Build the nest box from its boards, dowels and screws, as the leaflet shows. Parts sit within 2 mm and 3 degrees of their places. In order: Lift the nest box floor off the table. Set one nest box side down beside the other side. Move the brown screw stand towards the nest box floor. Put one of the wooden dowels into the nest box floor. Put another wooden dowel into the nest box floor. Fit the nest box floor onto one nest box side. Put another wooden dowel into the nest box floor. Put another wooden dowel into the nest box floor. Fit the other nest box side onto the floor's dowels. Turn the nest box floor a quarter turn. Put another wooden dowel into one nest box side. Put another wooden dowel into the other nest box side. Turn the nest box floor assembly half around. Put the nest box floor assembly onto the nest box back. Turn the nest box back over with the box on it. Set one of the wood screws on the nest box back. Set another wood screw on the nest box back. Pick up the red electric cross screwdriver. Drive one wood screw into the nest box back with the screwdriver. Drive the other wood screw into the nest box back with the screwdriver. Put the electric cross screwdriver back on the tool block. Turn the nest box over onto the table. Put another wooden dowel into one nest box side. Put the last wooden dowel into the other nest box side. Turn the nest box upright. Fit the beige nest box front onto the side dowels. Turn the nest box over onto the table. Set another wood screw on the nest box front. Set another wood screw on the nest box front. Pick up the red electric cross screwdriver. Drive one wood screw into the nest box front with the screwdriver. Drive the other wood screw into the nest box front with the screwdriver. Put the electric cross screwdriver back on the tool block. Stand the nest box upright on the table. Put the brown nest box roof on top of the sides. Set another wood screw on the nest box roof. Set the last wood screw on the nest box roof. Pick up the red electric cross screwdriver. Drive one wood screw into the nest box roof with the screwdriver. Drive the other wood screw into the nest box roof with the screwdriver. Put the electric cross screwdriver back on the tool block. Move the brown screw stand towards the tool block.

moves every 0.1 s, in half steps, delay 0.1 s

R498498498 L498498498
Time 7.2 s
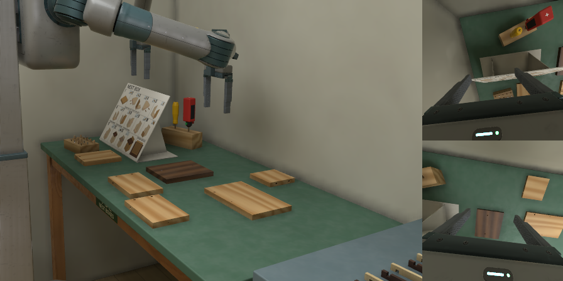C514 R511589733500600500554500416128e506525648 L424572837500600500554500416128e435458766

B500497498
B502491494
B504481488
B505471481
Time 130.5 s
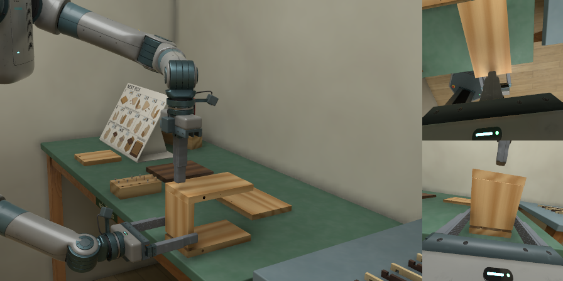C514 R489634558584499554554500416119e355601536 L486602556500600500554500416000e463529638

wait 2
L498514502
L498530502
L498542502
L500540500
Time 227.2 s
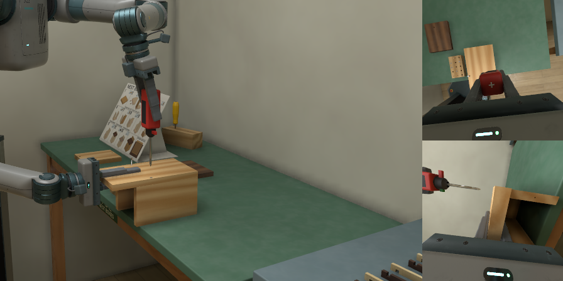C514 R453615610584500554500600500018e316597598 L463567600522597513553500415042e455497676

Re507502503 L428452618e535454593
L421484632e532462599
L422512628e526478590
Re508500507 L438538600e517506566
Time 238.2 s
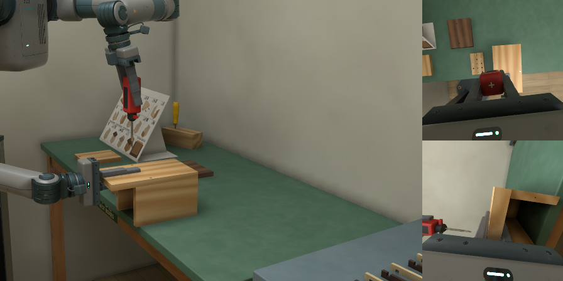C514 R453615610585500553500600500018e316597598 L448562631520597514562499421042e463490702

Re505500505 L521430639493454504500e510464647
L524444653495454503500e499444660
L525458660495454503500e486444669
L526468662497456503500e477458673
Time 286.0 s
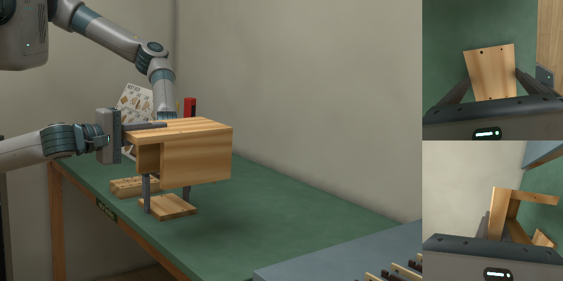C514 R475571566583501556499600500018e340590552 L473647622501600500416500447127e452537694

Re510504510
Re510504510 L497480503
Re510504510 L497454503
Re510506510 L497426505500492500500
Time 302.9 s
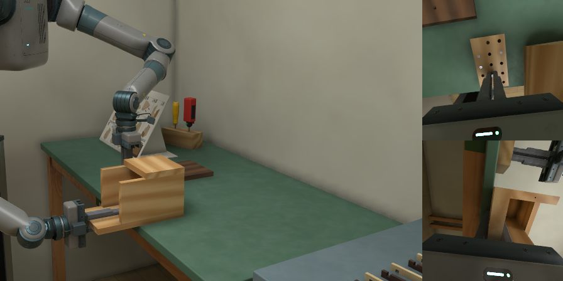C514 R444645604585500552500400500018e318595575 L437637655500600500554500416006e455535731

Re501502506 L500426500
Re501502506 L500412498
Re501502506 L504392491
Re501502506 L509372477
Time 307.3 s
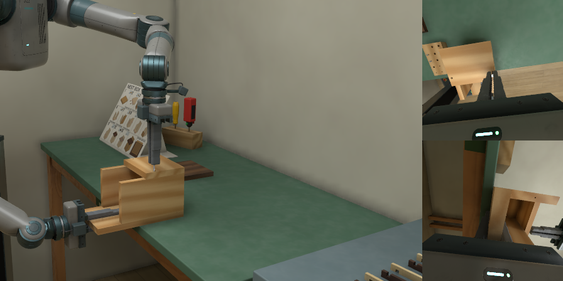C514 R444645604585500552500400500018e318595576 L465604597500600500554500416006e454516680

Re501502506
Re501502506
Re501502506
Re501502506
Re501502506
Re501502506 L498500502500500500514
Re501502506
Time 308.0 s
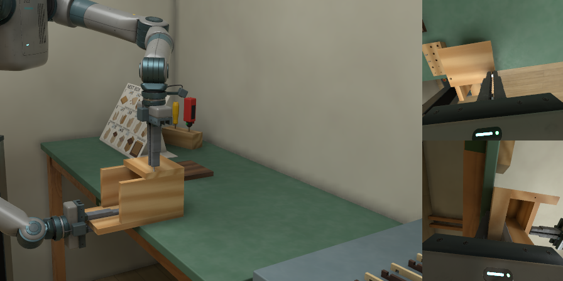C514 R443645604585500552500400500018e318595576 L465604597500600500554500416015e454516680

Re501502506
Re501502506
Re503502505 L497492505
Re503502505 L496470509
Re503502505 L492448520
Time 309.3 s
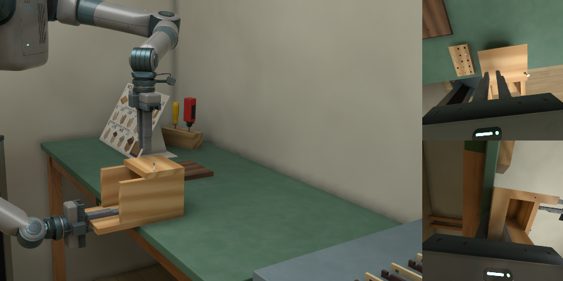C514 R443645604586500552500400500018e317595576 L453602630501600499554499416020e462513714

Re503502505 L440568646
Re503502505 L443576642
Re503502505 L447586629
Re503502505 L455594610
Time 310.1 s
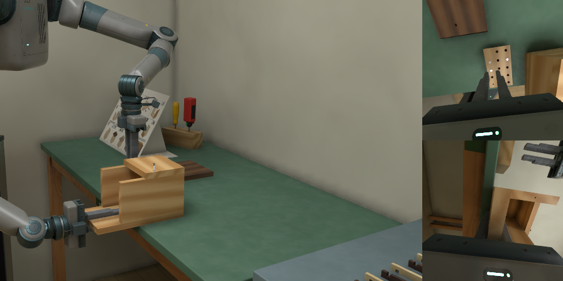C514 R443645604586500552500400500018e317595575 L439628665500600500554500416020e456528741

Re503502505
Re503502505 L498500502
Re501502506
Re501502506
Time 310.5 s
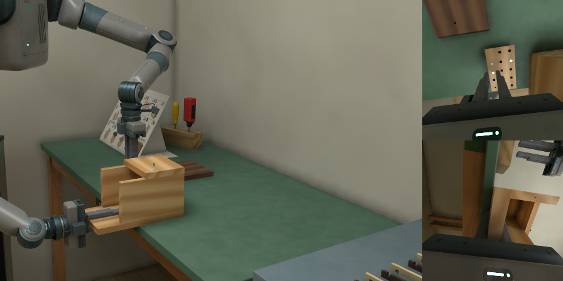C514 R444645604586500552500400500018e318595575 L439631666500600500554500416020e456529742

Re501502506 L498498500
Re501502506
Re501502506 L500498498
Re501502506
Re501502506
Re501502506
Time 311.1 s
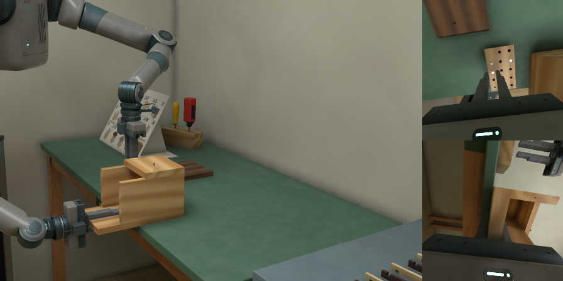C514 R444645604586500552500400500018e318595575 L439631665500600500554500416020e456529741

Re501502506
Re501502506
Re501502506
Re501502506
Re501502506
Re501502506 L498506500
Re501502506 L498520502
Re501502506 L498530502
Re501502506 L498536502
Re501502506 L498530500
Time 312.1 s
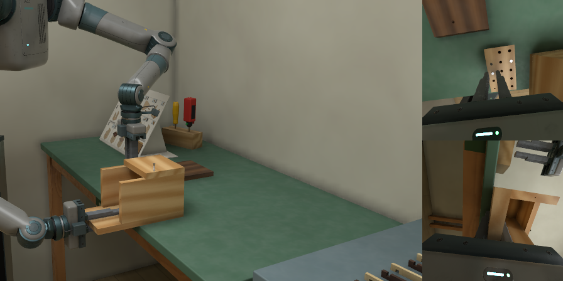C514 R444645604586500552500400500018e318595575 L439634666500600500554500416020e455531741

Re501502506
Re501502506
Re501502506
Re501502506
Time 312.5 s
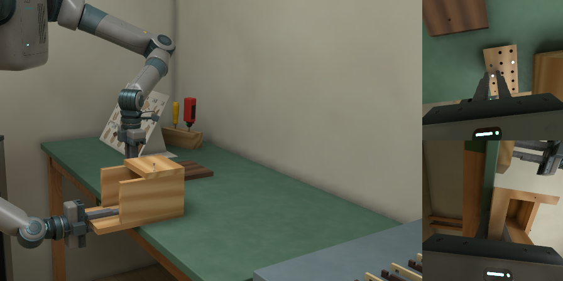C514 R444645604586500552500400500018e318595575 L439637665500600500554500416020e455533740

Re501502506 L498498502500500500480
Re501502506
Re501502506
Re501502506
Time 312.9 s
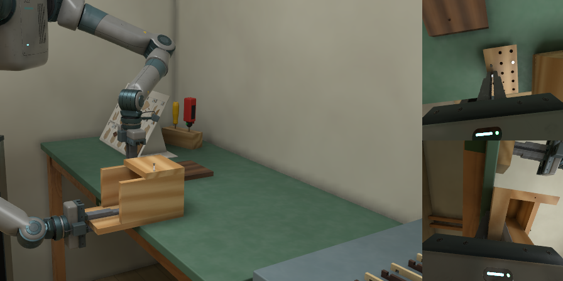C514 R444645604586500552500400500018e318595575 L439637666500600500554500416006e455533740

Re501502506
Re501502506
Re501502506
Re501502506
Re501502506
Re501502506
Re501502506
Re501502506
Re501502506 L496494501
Re501502506 L496472501
Re501502506 L498448500
Re501502506 L500426498
Re501502506 L499412494
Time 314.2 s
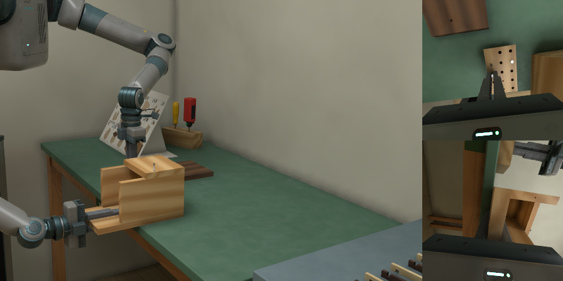C514 R444645604586500552500400500018e318595575 L439632665500600500554500416006e456529741

Re501502506 L503396477
Re501502506 L507382457
Re501502506 L511374430
Re501502506 L514372407
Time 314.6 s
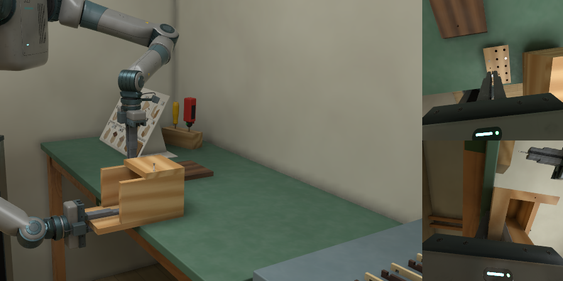C514 R444645604586500552500400500018e318595575 L440616661500600500554500416006e460518738

Re501502506 L519378389
Re501502506 L520386377
Re501502506 L522406370500502500500
Re501502506 L522432370
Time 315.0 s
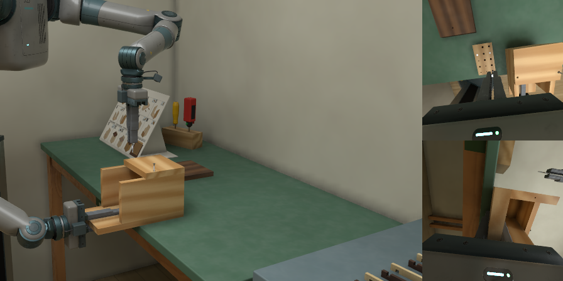C514 R444645604585500552500400500018e318595575 L444597643500600500554500416006e463507720

Re501502506 L516480398
Re501502506 L510518434
Re501502506 L504532470
Re501502506
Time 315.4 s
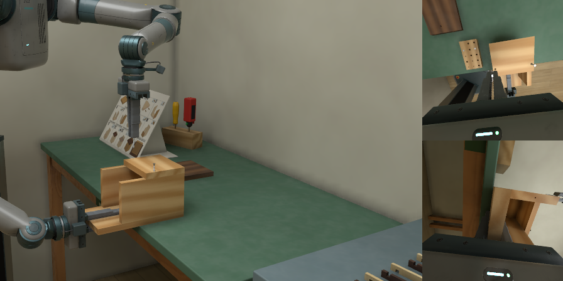C514 R444645604585500552500400500018e318595575 L446593628500600501554501416006e463506709

Re501502506
Re501502506
Re501502506
Re503502505
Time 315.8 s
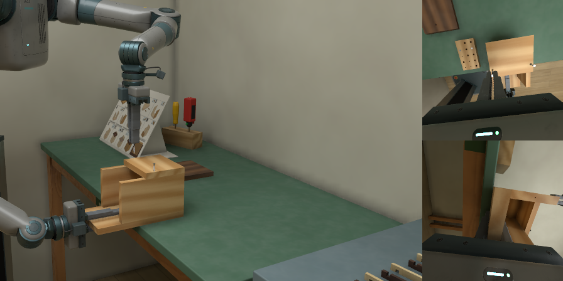C514 R444645604585500552500400500018e318595576 L447596626500600500554500416006e463508707

Re503502505
Re501502506
Re501502506 L497498505
Re501502506
Re501502506
Re501502506
Re501502506
Re501502506
Re501502506
Re501502506
Re501502506
Re501502506 L497506503
Re501502506 L496518501
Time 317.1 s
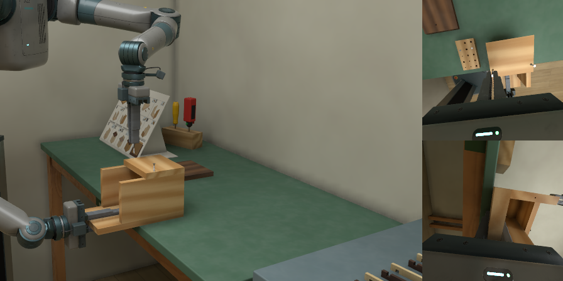C514 R444645604585500552500400500018e318595575 L447596627500600500554500416006e463508708

Re501502506 L496530501
Re501502506 L496534501
Re501502506 L498534502
Re501502506 L498532502
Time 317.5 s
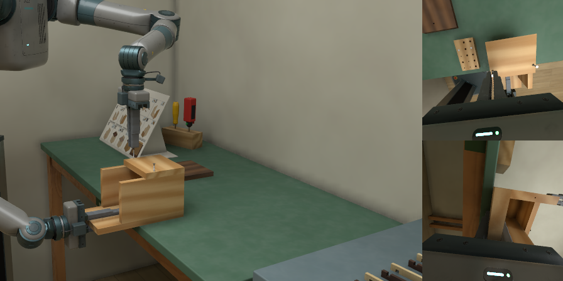C514 R444645604585500552500400500018e318595575 L446600627500600500554500416006e462512707

Re501502506 L499526504
Re501502506 L497516503
Re501502506
Re501502506
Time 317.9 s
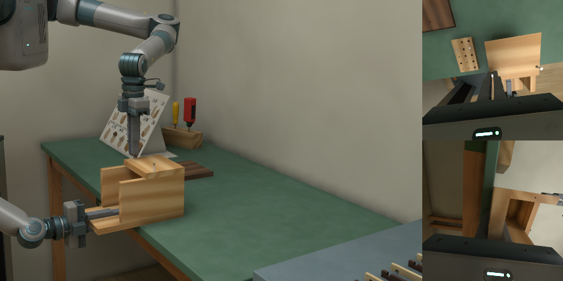C514 R444645604585500552500400500018e318595576 L447605627500600500554500416006e462514707

Re501502506
Re501502506
Re501502506
Re501502506
Re501502506 L498500502500500500514
R498492502502500498500e501502506
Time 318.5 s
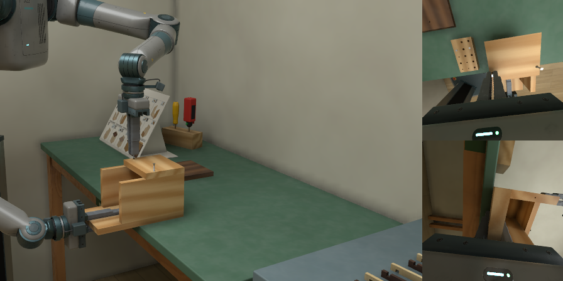C514 R444645604585500552500400500018e318595576 L447605627500600500554500416021e462514707

Re501502506
R498494502
L497492503
L497470505500496500500
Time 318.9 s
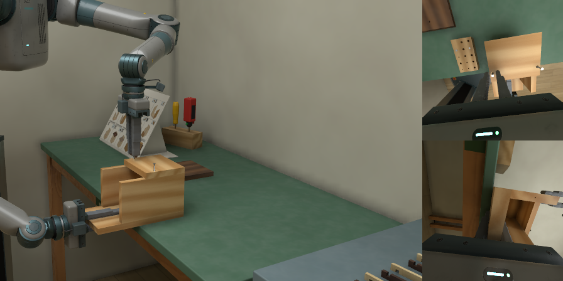C514 R444645604585500552500400500018e317595576 L447605627500600500554500416020e462514707

L499442513500492500500
L503414534500482502500
L509398559503470503500
L514396593503460503500
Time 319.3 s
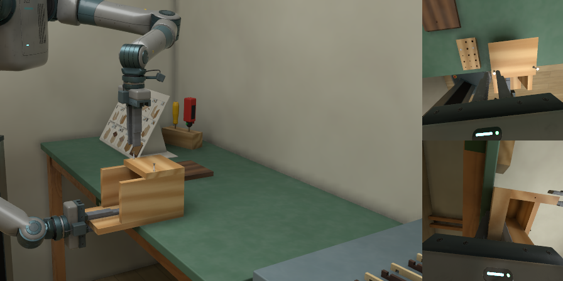C514 R444645604585500552500400500018e318595576 L447594630499600501560501420020e463508712

L519400623505456503507e506434620
L522412645505454505500e498436638
Re503500503 L524424654505456505505
L525436660507456505500
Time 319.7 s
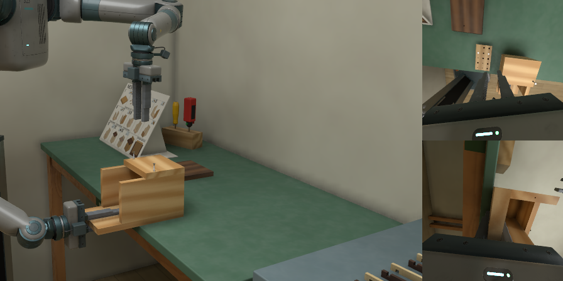C514 R444645604586500552500400500018e317595576 L451579651497600502578504438032e463498733

L526444664507456505504
L525452667507458505500
L525456667507458503503
L525460669507458503500
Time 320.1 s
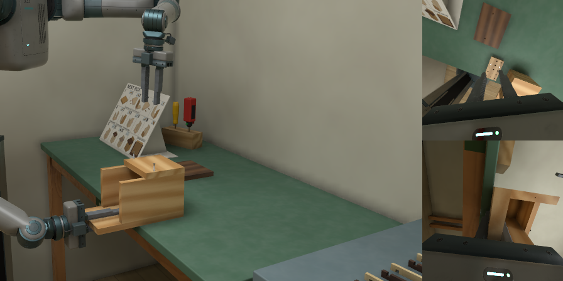C514 R444645604586500552500400500018e317595576 L456571677494600504591507458039e457492759

L527464668509458502503
L527470668509460502500e420478637
L527472668509460502503e415482625
L527476670509460502500e411486616
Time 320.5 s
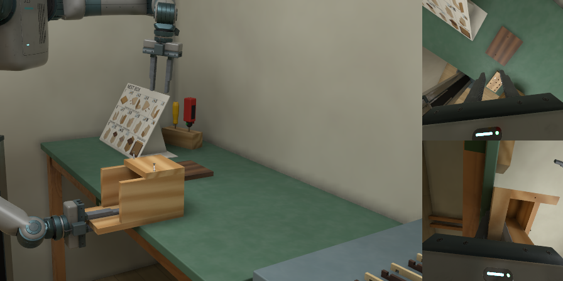C514 R444645604586500552500400500018e317595576 L461566704492599506598509480045e444488782

L527480670509460502503e409488606
L527482670508460500500
L527486670510460500503
L527488670510460500500
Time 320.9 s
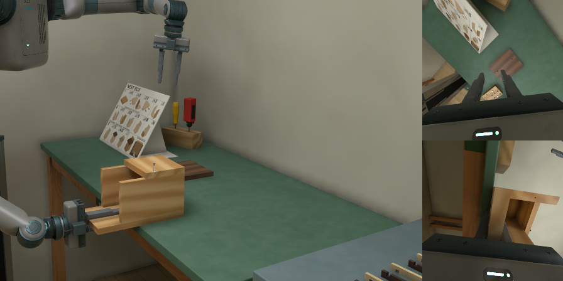C514 R444645604586500552500400500018e317595576 L465563729489599507599511500051e432487795

L527492670511460502503
L527496670510460500500
L527500670510460500503e434502545
L527504668512458499500
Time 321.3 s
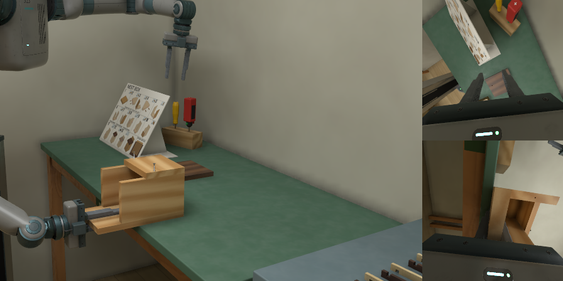C514 R444645604586500552500400500018e317595576 L470562756487599509597511523057e419488807

L527508668512458499504
L527516668514456499500
L527524666514456497503
L528536664514454497500
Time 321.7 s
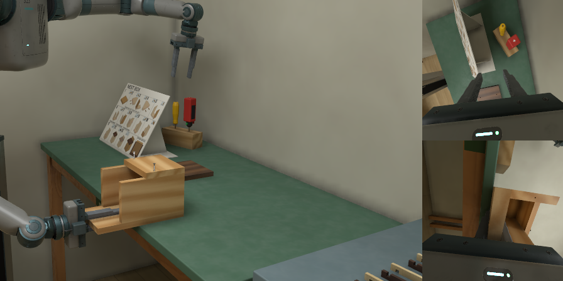C514 R444645604586500552500400500018e317595576 L475565787483598512587509549064e409490813

L527546658514454497500e502514500
L523566642516454497500e517516492
L520580618516456497500
L514584581514466497500
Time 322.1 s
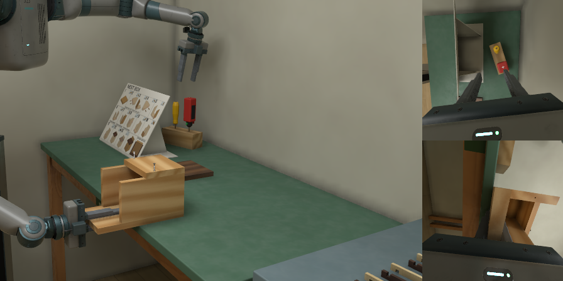C514 R444645604586500552500400500018e317595576 L479573809481597513573505568064e408492813

L510578545510476498500
L504554518
hold
hold
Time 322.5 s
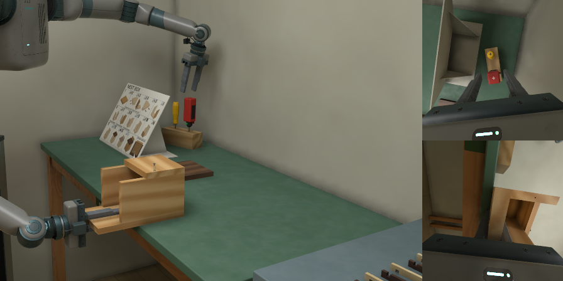C514 R444645604586500552500400500018e317595576 L481585817479597515563501578064e412496811

L497500497502500498500
hold
hold
hold
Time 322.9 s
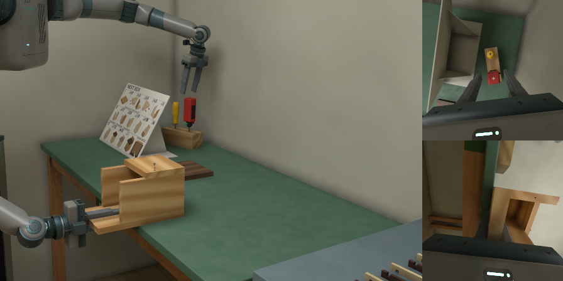C514 R444645604586500552500400500018e317595576 L481585817480597516563500578064e412497811

hold
L498496498
L497494495
hold
hold
L497496497
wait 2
L502524498
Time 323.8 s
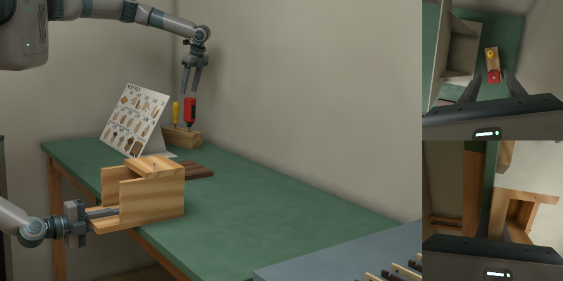C514 R444645604586500552500400500018e318595576 L481585816480597516563500578064e412496811

L503554497
L503580497
L502590498
L500592498e526536480
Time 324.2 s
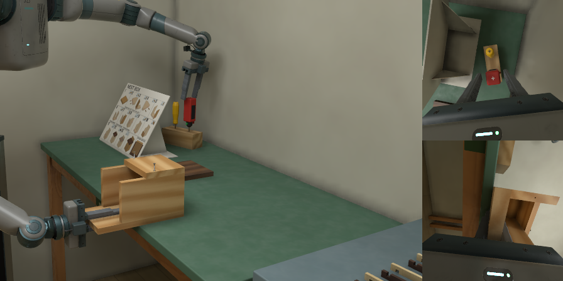C514 R444645604586500552500400500018e317595576 L482596816480597516563500578064e415501809

Re502500502 L497588497e528534477
L498574498
L498558498
L498536498
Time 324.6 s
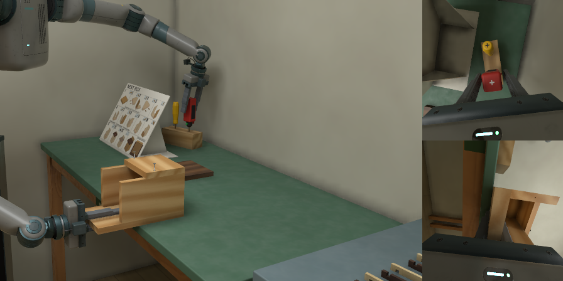C514 R444645604586500552500400500018e317595576 L482608816480597516563501578064e418505807

hold
hold
hold
L498496498502502500460
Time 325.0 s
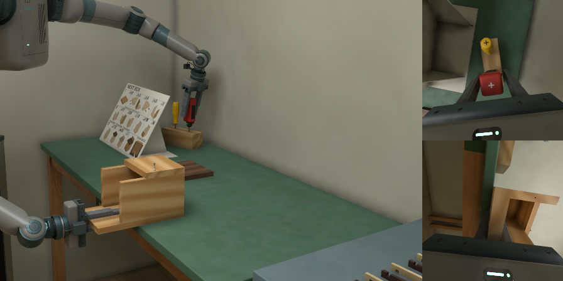C514 R444645604586500552500400500018e317595576 L482612816480597516563500578064e419507806

L498496498500502500460
L498496498500500500460
L498496498500500500490
L498496498500500500490
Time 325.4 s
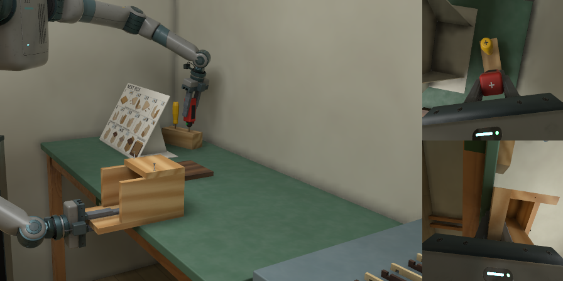C514 R444645604586500552500400500018e317595576 L482612816480597516563500577042e419507806

L498496498500500500490
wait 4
L498468498
L498438498
L498410498
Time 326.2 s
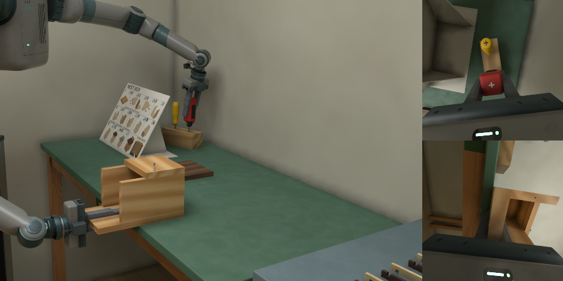C514 R444645604586500552500400500018e317595576 L482609816480597516563500577042e418506806

L495400497
L495398495500504498500
L497402484498510498500
L495410452496522499500e481460515
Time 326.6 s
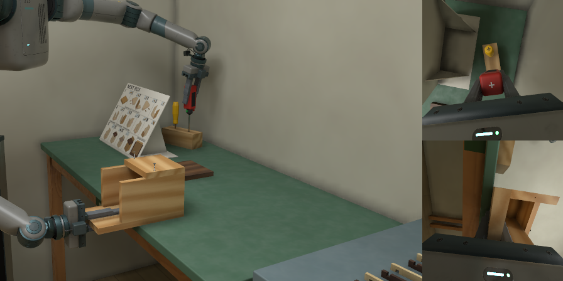C514 R444645604586500552500400500018e318595576 L482593816481597516565500576042e414500810

L493420413494534499500
L489432375494542499500
L488440351491544498500
L486448337491544498500
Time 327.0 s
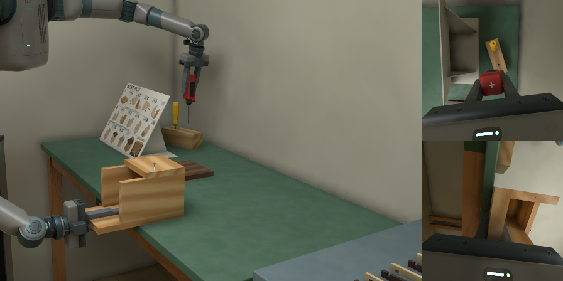C514 R444645604586500552500400500018e317595576 L481583802484597517577501564042e412495811

L485454331493542497500e529484481
L485458329494540499500e543480472
L486460327494540499500
L484464327494538499500
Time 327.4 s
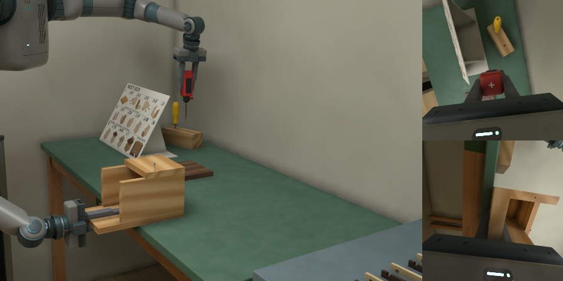C514 R444645604586500552500400500018e317595576 L479575773490598516591502541042e416492808

L484466325496538499500
L484468325496536499500e580484435
L484468325496536499500e582482428
Re503500503 L486468325496536499500e588482417
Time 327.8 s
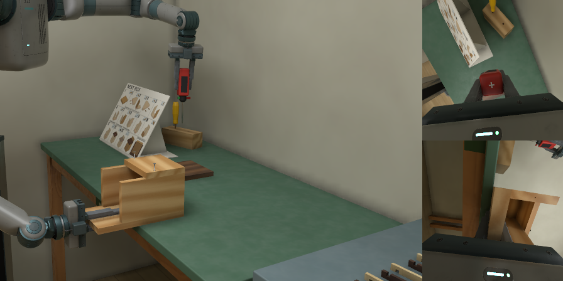C514 R444645604586500552500400500018e317595576 L477571748494598516597502524042e425491802

L484470327498536498500e588486409
L484472327498536498500e591484394
Re503500503 L484474327498536498500e587484386
L484474327498536498500e585484377
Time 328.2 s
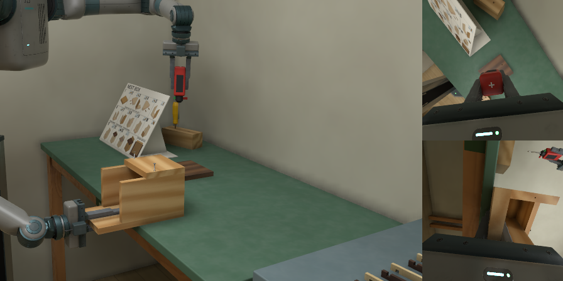C514 R444645604586500552500400500018e317595576 L476567721498599516600501504042e439488788

L484474327497536497500e580486370
L484474327499536496500e574488363
L483476330499536496500e566486354
L483478330500536498500e558486348
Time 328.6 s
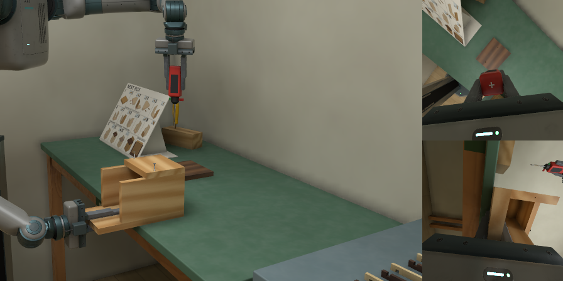C514 R444645604585500552500400500018e318595576 L473563689503599515598500481042e455485761

L485478329500536498500e549488344
L485478329500536498500e540488338
L485480329499536496500e530492338
L485482329501538496500e519492336
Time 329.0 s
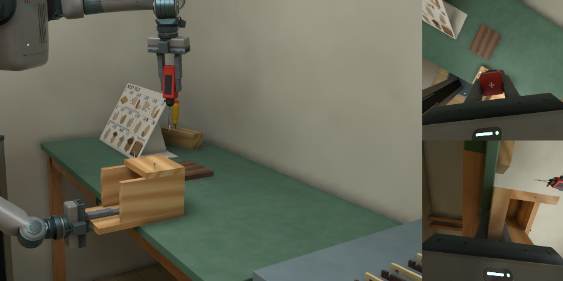C514 R444645604585500552500400500018e318595576 L472560662507599515592499462042e462483736

L485484329501538496500e509498330
L485486329501540496500e499500330
L485488329501540496500e488498335
L485492329503542495500e477504333
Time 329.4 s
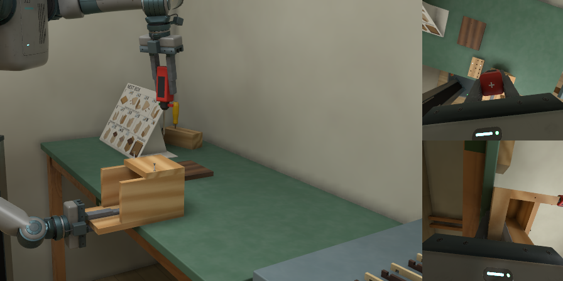C514 R444645604585500552500400500018e318595576 L470559634512598515582499443042e463482708

L486496333503544495500e468506335
L485504341505546495500e459510343
L487514357505546495500e455514360
L491528395503540495500e464524393
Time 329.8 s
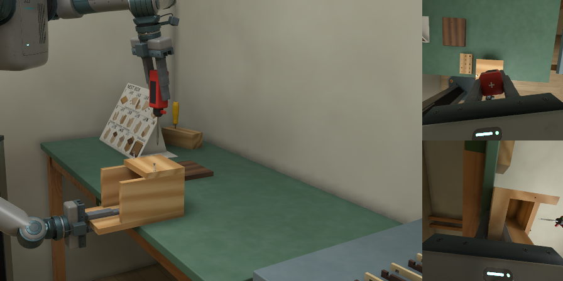C514 R444645604585500552500400500018e318595576 L468560607517598514565500424042e457483682

Re501502504 L494536434503532497500e475526434
L498530472
hold
hold
